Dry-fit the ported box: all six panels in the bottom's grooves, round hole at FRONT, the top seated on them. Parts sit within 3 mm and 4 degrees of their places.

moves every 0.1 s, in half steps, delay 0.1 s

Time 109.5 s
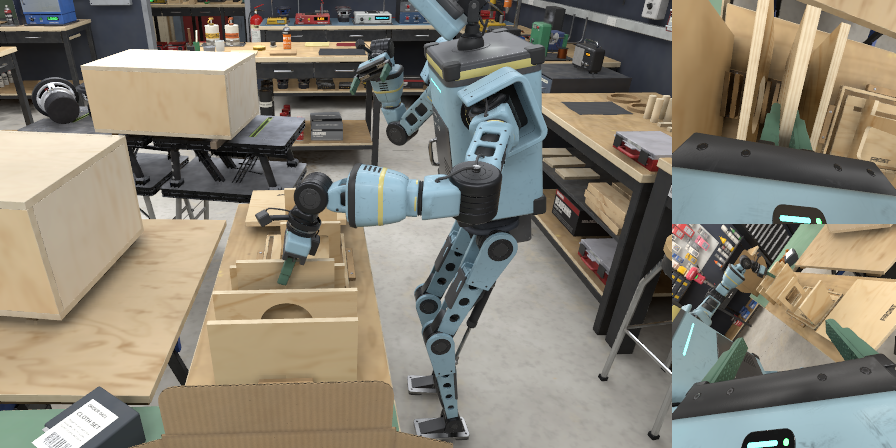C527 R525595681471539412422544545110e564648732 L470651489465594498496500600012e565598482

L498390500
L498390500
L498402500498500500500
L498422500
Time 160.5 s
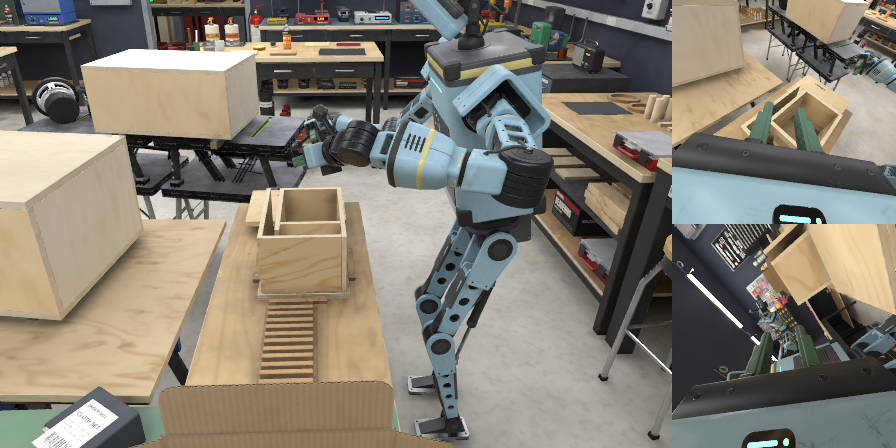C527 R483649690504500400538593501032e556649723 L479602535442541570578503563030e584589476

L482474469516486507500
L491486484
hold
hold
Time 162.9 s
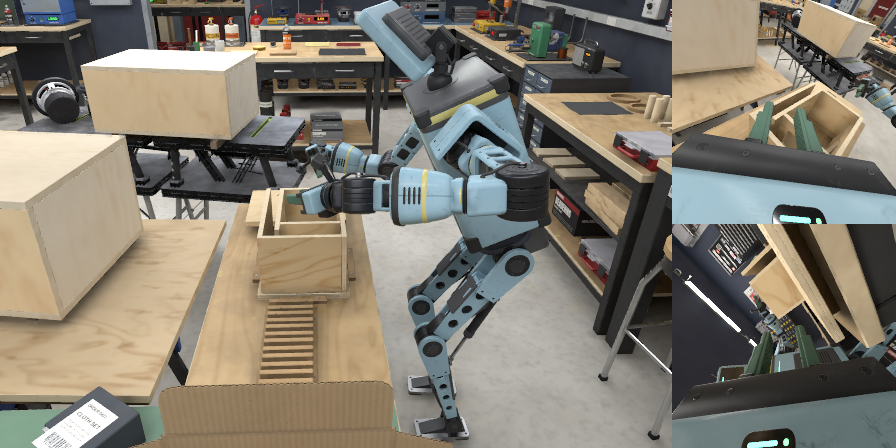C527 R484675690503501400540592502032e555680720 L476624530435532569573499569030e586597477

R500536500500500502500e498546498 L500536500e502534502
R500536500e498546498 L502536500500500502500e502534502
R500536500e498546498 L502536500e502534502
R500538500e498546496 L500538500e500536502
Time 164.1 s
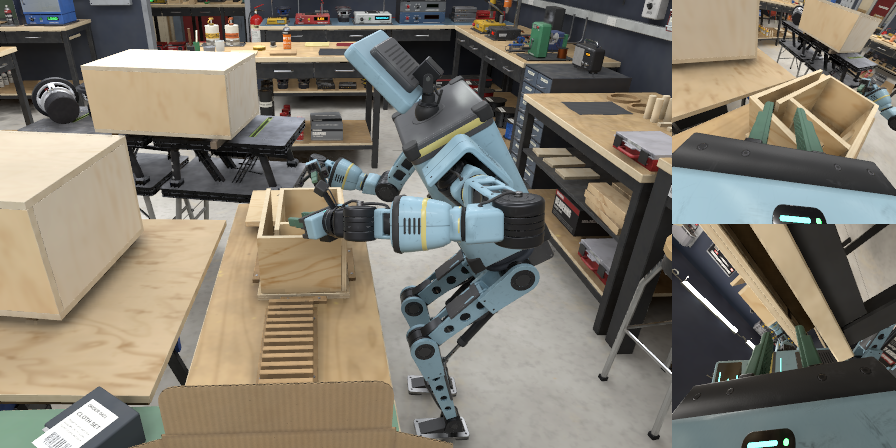C527 R483689690503501400538593502032e554700719 L476637530435531569573500569030e587612478

R478500493499500510500e484490505
R459500484499500520500e471482512
R451502478499498524500e463476514
R451504474499500526500e460480504
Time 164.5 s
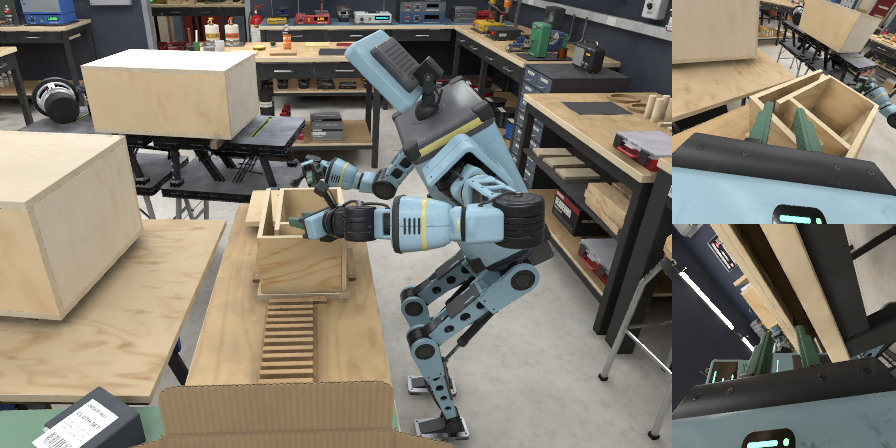C527 R477689688504500400528596501032e550698720 L476638530435531569573500569030e587612478

R460502468499502524500e469490488
R474500459499500520500 L500500500
R482500455501500518500
R486502453501502518500
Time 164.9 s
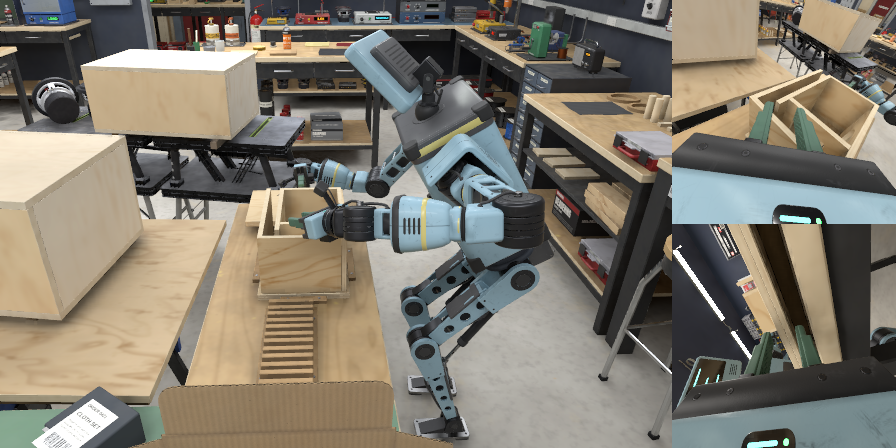C527 R470689680504500400511599501032e543696718 L476637530435531569573500569030e587612478

R486500455499502516500
R488500461499500514500
R493500476
R498500492500500504500
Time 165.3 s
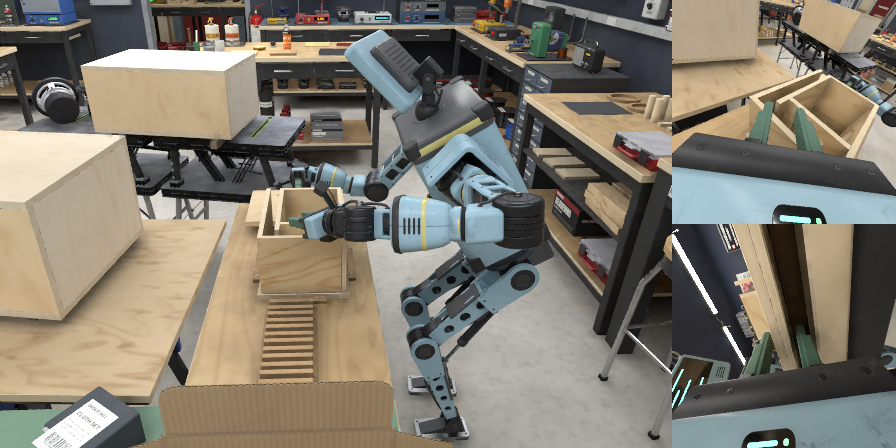C527 R467689671504500400500600500032e541697712 L476637530435531569573500569030e587612478

hold
hold
R500500500500500498467
hold
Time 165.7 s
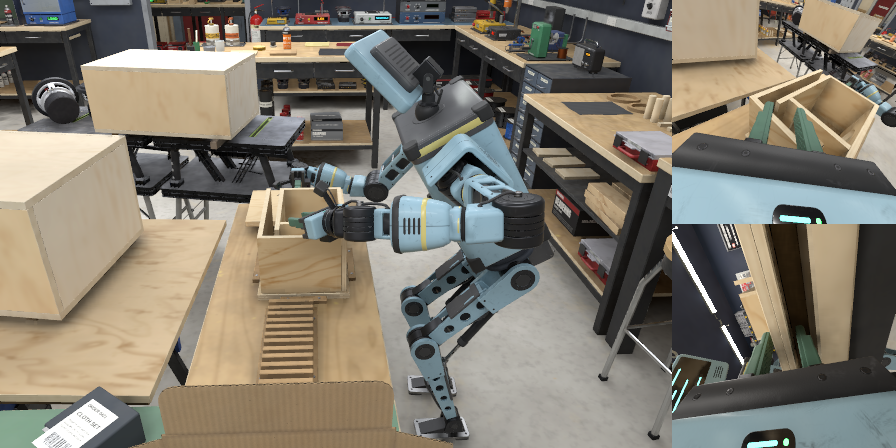C527 R467689671504500400499600500032e541697712 L476637530435531569573500569030e587612478

R500500502500500500500
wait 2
R500498500
R500498500500500500500
R500486500
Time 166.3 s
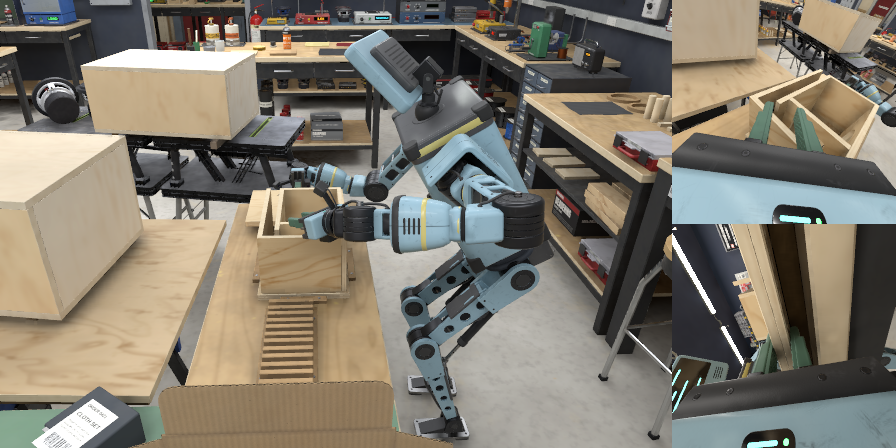C527 R467690671504501400499600501018e541697712 L476638530435531569573500569030e587612478

R500474502
R502460502
R506448500492500500500
R508434500490500501500
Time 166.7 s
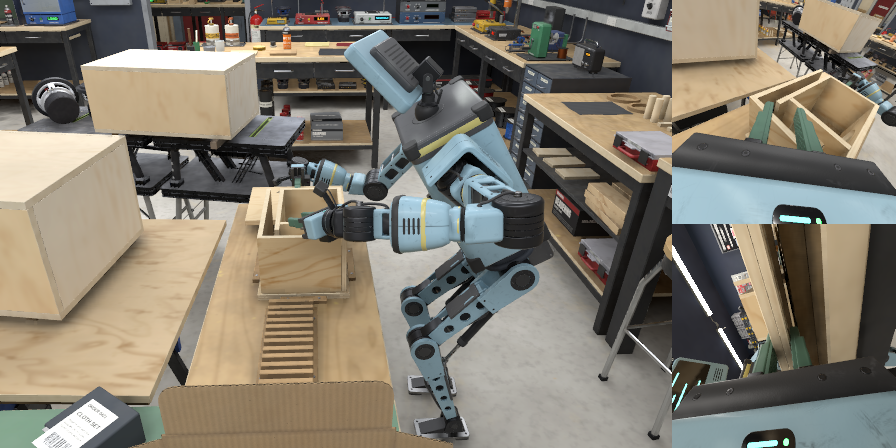C527 R467685671504504400500600504018e540696713 L476638530435531569573500569030e587612478

R510420501
R510412501
R510410499
R510410499
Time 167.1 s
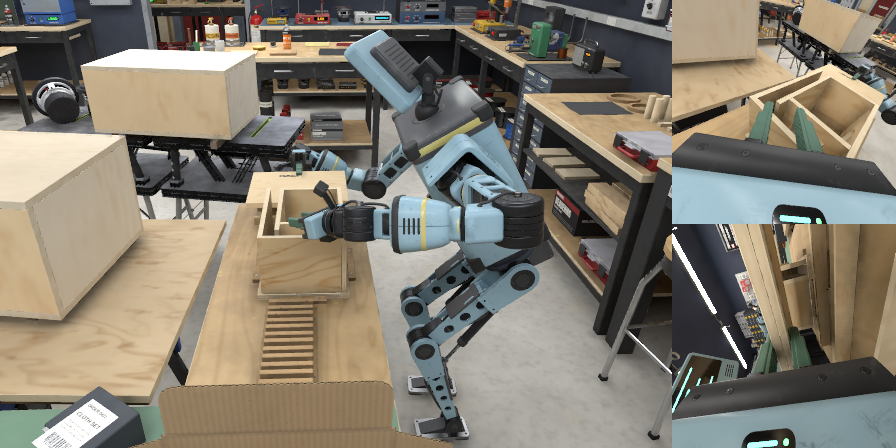C527 R469670671504503400500600503018e539695714 L476638530435531569573500569030e587612478

R512412501
R510412501
R510414499
R508428500
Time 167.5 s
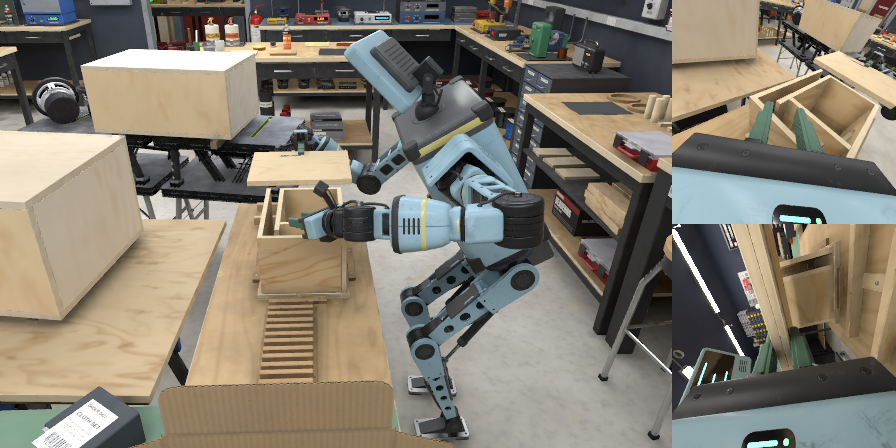C527 R471651671504503400500600503018e534690716 L476638530435531569573500569030e587612478

R508446500
R504468500
hold
hold
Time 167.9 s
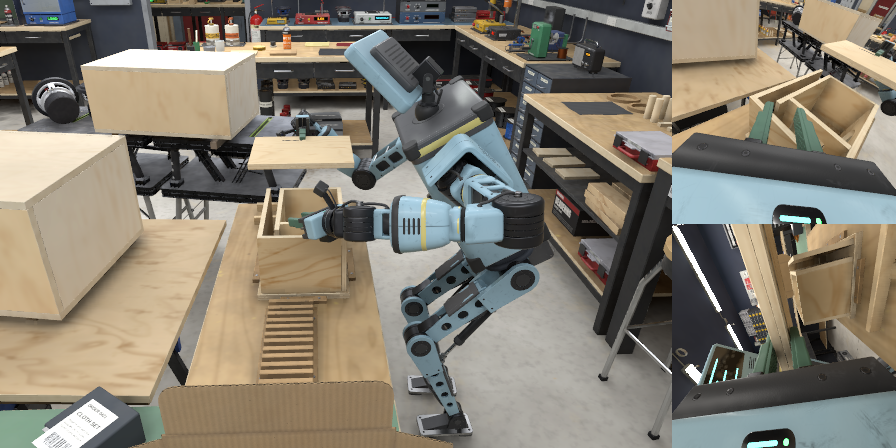C527 R472640671504502400499600502018e530687717 L476638530435531569573500569030e587612478

hold
R500496500492500500500 B497501499
B490505498
B479510495
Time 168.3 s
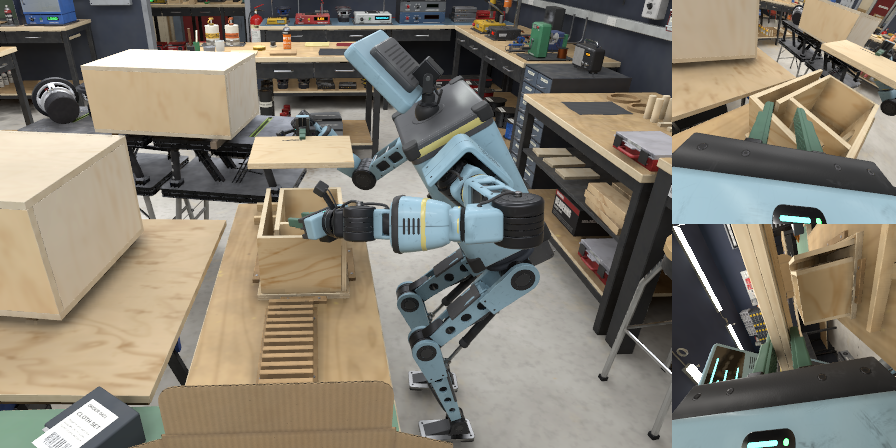C527 R472640671504502400499600502018e531687717 L476638530435531569573500569030e587612477

B468515493
B459520491
B451524489
B446526488
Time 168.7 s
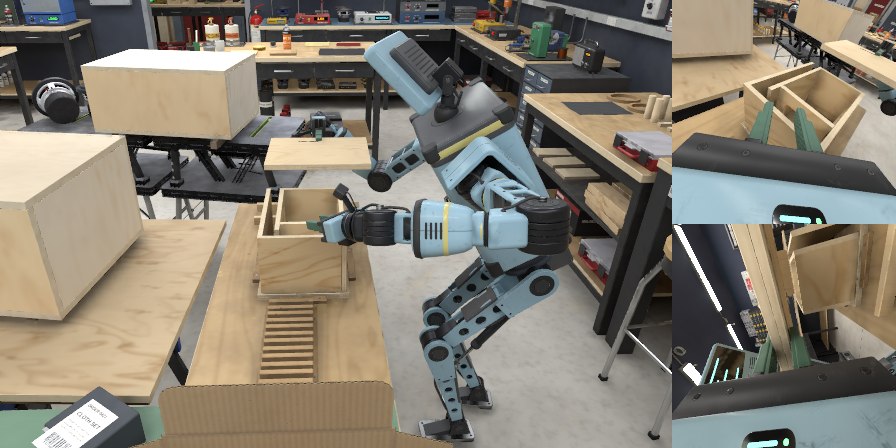C527 R489640667501502400499600502018e545687712 L489638525436531570574500567030e597612471

B444527487
B443528487
B445527488
B448525489
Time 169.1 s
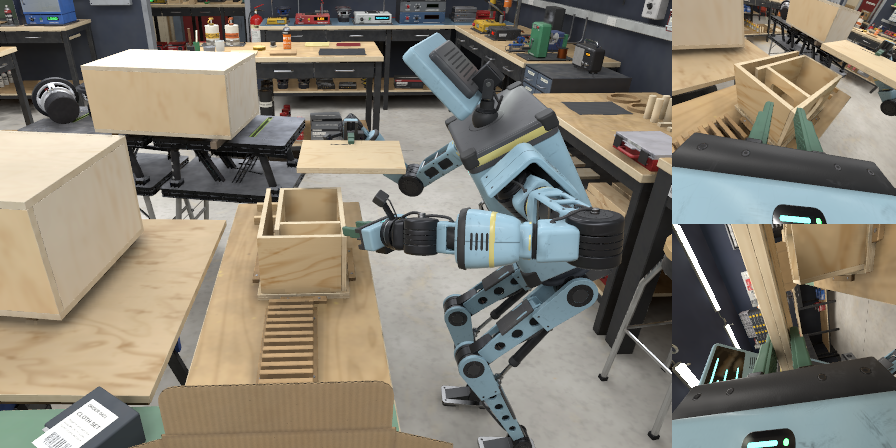C527 R516640658497502400499600502018e573687702 L511638517439531573577500564030e615612459

R500496500 B455522490
B463518491
B472513493
B482508496
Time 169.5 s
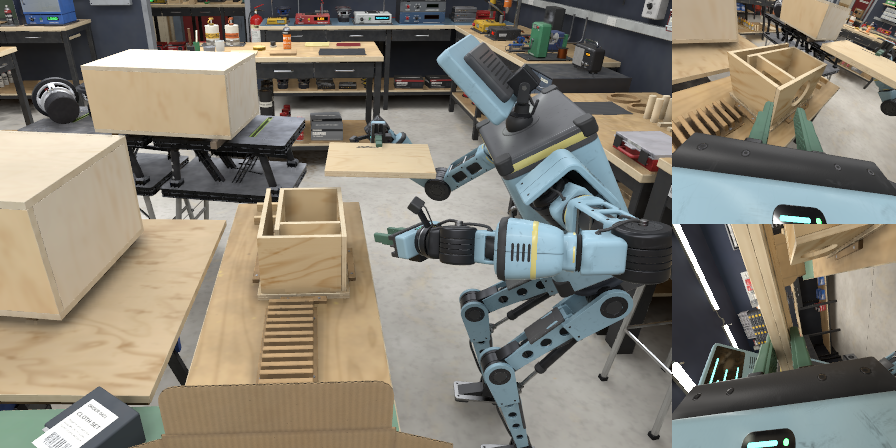C527 R536640651494502400499600502018e596687692 L527637510441531575579500562030e630612449

hold
hold
hold
R500496500492500500500
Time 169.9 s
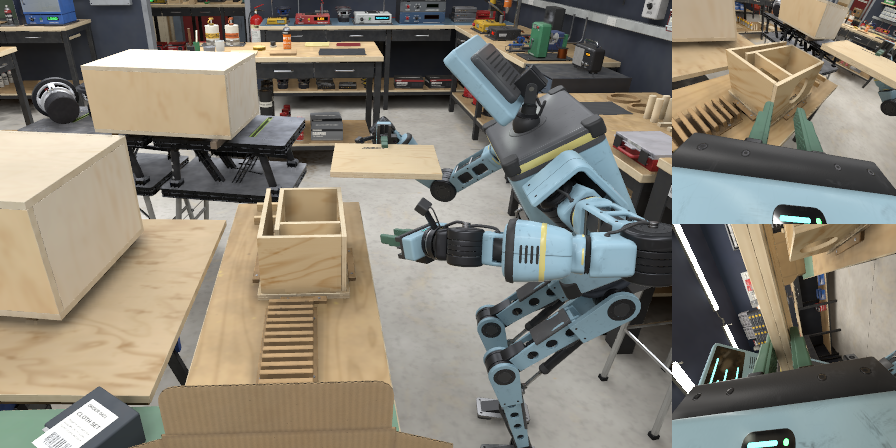C527 R538640650494502400500600502018e601687690 L528638509442531575579500561030e634612446

hold
hold
hold
hold
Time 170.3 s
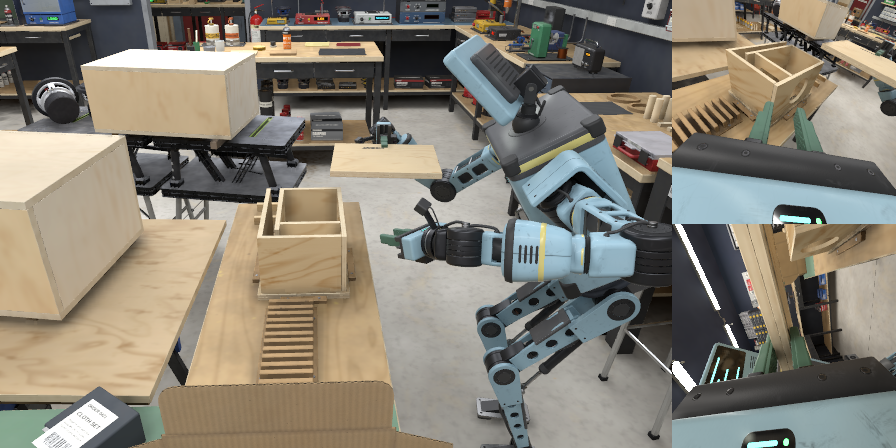C527 R538640650494501400499600501018e601687690 L529638509442531575579500561030e634612447

Re507496514
Re516488537
R502496500e525480555
Re534470574
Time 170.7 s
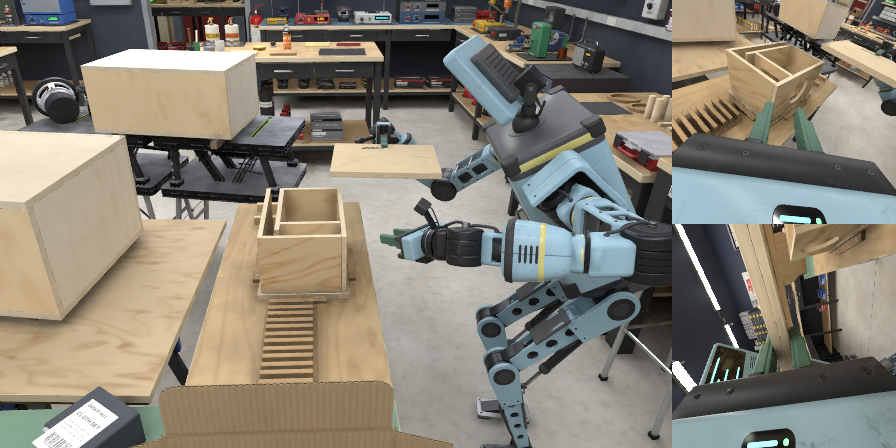C527 R538640650494501400499600501018e602687691 L529638509442531575579500561030e634612447

R502498502e527468561
Re525462563
R502496500494500500500e521462553
R502496496e521458555
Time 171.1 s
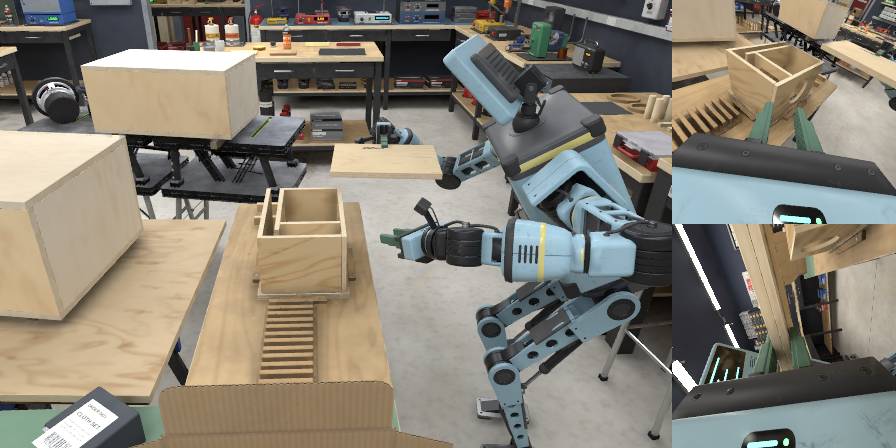C527 R539640650494500400499600501018e608681704 L529638509442531575579500561030e634612447

R493496488496510500500
R486494471496520500500
R482494455494526498500
R477494447492530498500
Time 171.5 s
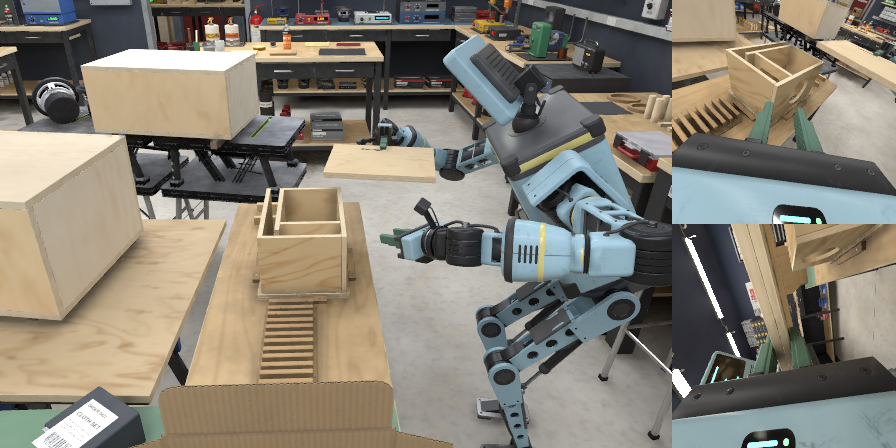C527 R536640646483501401500600501018e612676712 L529638509442531575579500561030e634612447

R475494443492534500500
R475492441494534500500
R477492439494532500500e494488506
R475492439494532502500e486482507
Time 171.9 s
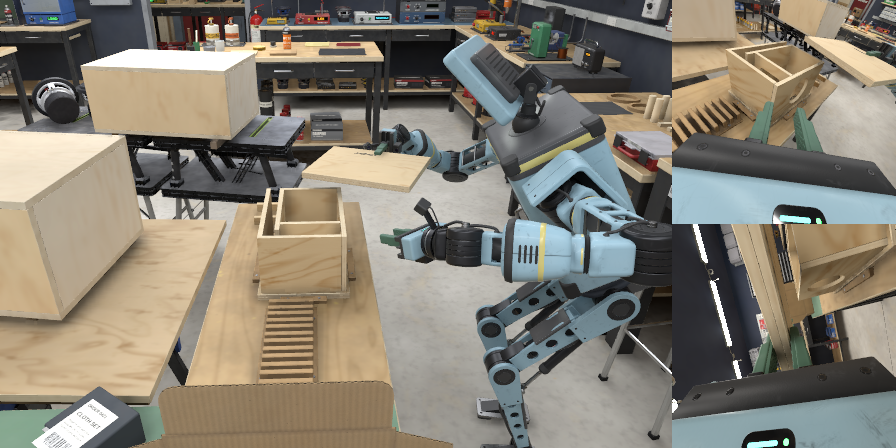C527 R530640633457501410502600501018e614678712 L529638509442531575579500561030e634612447

R479492445494528502500e478492493
R483490451494524504500e473508475
R483490451494522506500e471536449
R481488449494524506500e466558420
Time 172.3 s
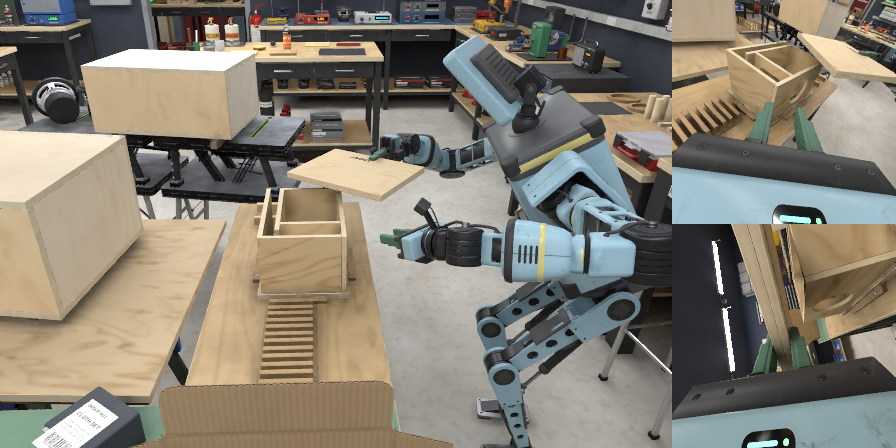C527 R525641622438502422502600501018e610675712 L529638509442531575579500561030e634612447

R477488445492526504500e465564398
R471488441492528504500e464562382
R467490436494532504500e465556362
R465492432496536504500e472548349
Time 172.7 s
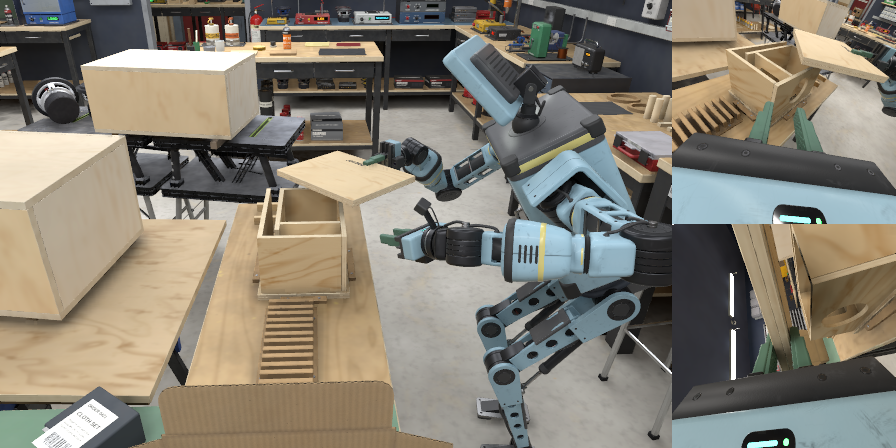C527 R519640609423502437502600500018e602688691 L529638509442531575579500561030e634612447

R463490432494536504500e480532347
R460490430496534504500e486518350
R458492430498536502500e491502356
R458494428498536502500e493488364
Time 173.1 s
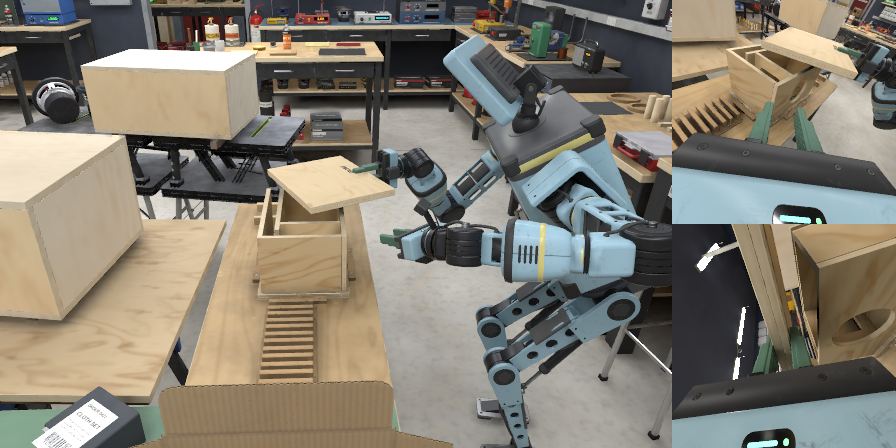C527 R511640594408503460503600500018e597695659 L529638509442531575579500561030e634612447

R460492426498534500500e481470397
R462492426500532500500e462450430
R463492432500528500500e455440448
R471498445500522500500e462444462
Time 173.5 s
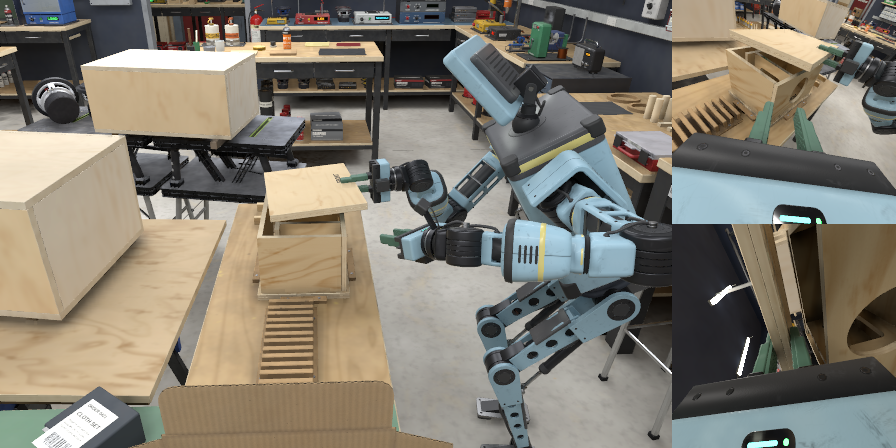C527 R501640578401507487507600500018e592688635 L529638509442531575579500561030e634612447

R484502465502514500500e475462481
R495504484502506500500e486482495
R500502496e494496502
Re498500504
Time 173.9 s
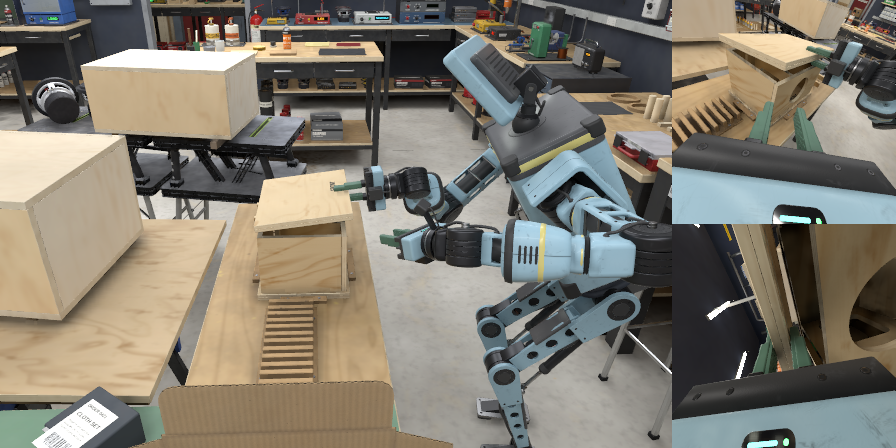C527 R498642572401512496512599500018e586679628 L529638509442531575579500561030e634612447

R500492500502500508500
R500492500503500510500
hold
R502494502502500508500
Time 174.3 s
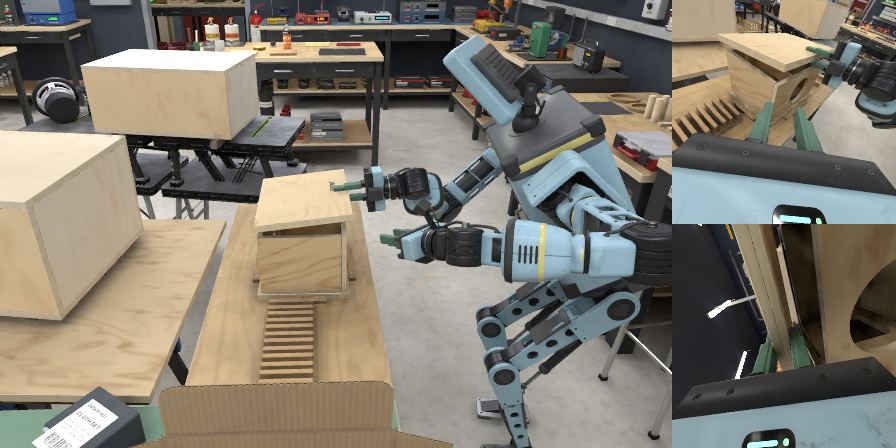C527 R498642572401510496510599501018e586678629 L529638509442531575579500561030e634612447

hold
R502494500
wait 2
R500492500
hold
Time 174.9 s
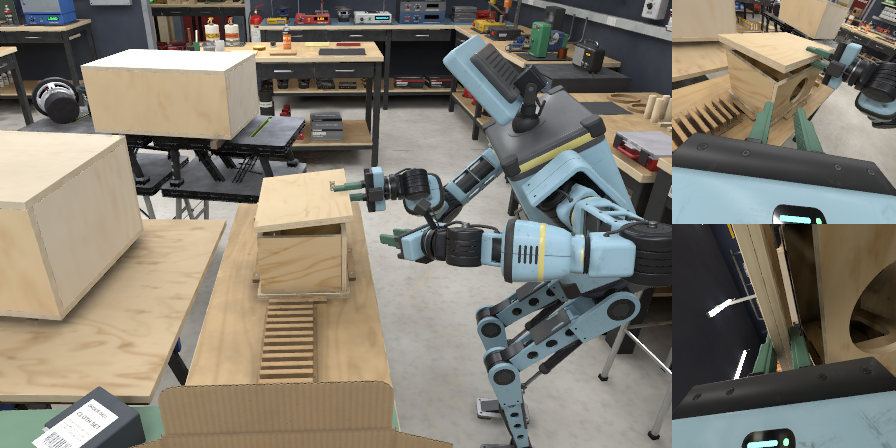C527 R498642572401510496510599502018e586679629 L529638509442531575579500561030e634612447

hold
hold
R500500500502502506500
R496506502e490494508
R494508502502502504500e489492515
